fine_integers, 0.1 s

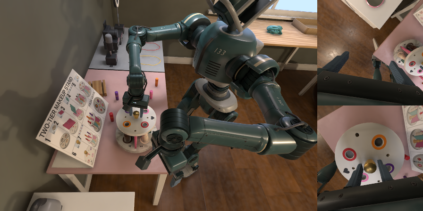R 477 10 185, 1 -1 -100, 82 -57 1, 40. L 514 338 324, 0 0 -100, 0 -100 0, 110. Base. Camera 664 507 836, -35 -57 -74, -89 45 8
47721,1018,18477,27744,14459,3,4021,51360,33846,32383,-31412,-9,-16,11000,0,0,0

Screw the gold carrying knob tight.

47735,1032,18498,23576,20570,-96,4020,51356,33869,32364,-31413,-9,-16,11000,-7,-7,-2
